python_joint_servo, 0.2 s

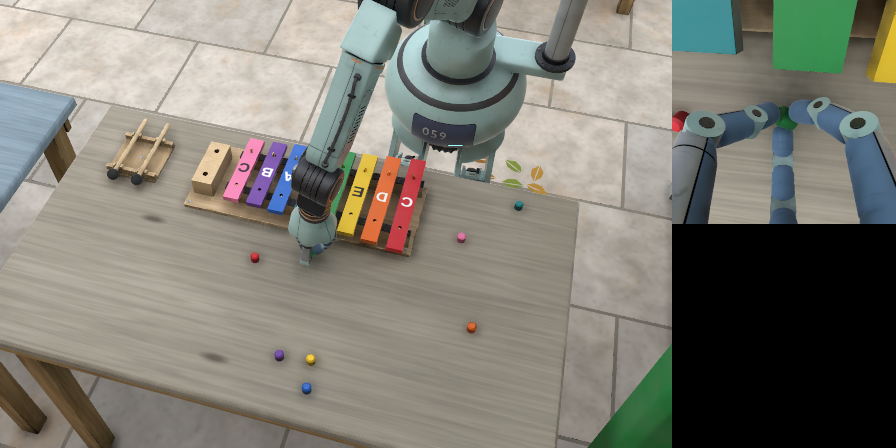R joints 20 42 98 -7 33 -76, 449 -205 25, -6 -10 -99, 46 88 -12, 11, tips 0 -13 145, 12 6 146, -13 6 146. Torso joints 264. Base. Camera 1243 63 1235, -58 -16 -80, -26 97 0
arm.servo_j([0.345, 0.733, 1.716, -0.127, 0.582, -1.318])
arm.gripper.move(0.011)
arm.move_thumb(0.000, -0.013, 0.145)
arm.move_index(0.012, 0.006, 0.146)
arm.move_middle(-0.013, 0.006, 0.146)
torso.move(0.264)
base.move(0.000, 0.000, 0.000)

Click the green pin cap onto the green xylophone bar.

arm.servo_j([0.227, 0.781, 1.653, -0.511, 0.744, -0.903])
arm.gripper.move(0.000)
arm.move_thumb(0.000, -0.012, 0.145)
arm.move_index(0.006, 0.004, 0.144)
arm.move_middle(-0.007, 0.005, 0.143)
